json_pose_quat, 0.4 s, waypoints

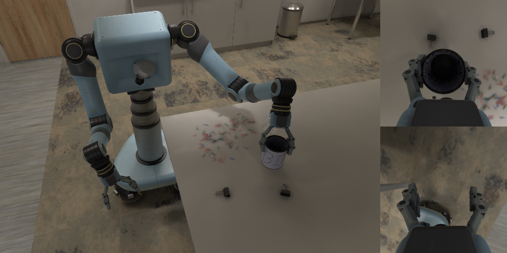R 580 -148 657, 33 28 -90, 30 -94 -18, 104. L 657 420 848, 46 -19 -87, -38 -92 0, 80. Camera 1261 -36 1614, -72 17 -67, 25 97 -2
{"right": {"position": [0.580, -0.148, 0.657], "rotation": [0.117, -0.966, -0.134, -0.187], "gripper": 0.104}, "left": {"position": [0.657, 0.420, 0.848], "rotation": [0.051, 0.948, -0.187, 0.251], "gripper": 0.080}}

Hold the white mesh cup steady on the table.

{"right": {"position": [0.640, -0.081, 0.713], "rotation": [0.202, -0.882, -0.223, -0.362]}, "left": {"position": [0.709, 0.281, 0.843], "rotation": [0.068, 0.932, -0.255, 0.247], "gripper": 0.066}}
